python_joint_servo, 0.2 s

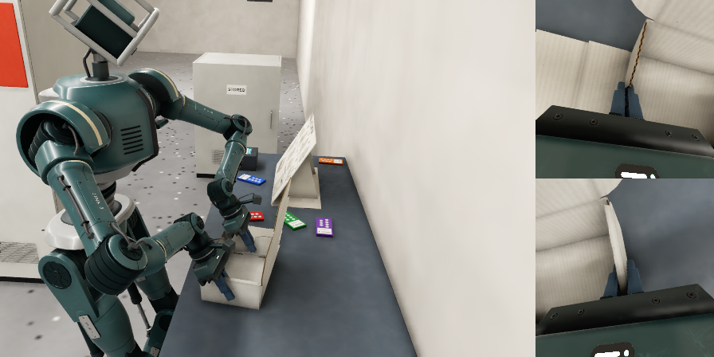R joints 57 38 -102 118 -161 78 -84, 395 -120 36, 52 -1 -86, -1 -100 1, 9. L joints 62 36 -106 116 -157 75 -83, 402 112 32, 49 0 -87, 0 -100 0, 3. Torso joints 445. Base. Camera 627 -982 753, -15 90 -40, 98 18 4
right.servo_j([0.994, 0.666, -1.778, 2.065, -2.814, 1.357, -1.467])
right.gripper.move(0.009)
left.servo_j([1.078, 0.629, -1.850, 2.024, -2.741, 1.301, -1.440])
left.gripper.move(0.003)
torso.move(0.445)
base.move(0.000, 0.000, 0.000)

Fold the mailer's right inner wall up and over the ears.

right.servo_j([0.969, 0.641, -1.793, 2.006, -2.836, 1.329, -1.462])
right.gripper.move(0.007)
left.servo_j([1.064, 0.627, -1.858, 2.001, -2.757, 1.275, -1.438])
left.gripper.move(0.004)
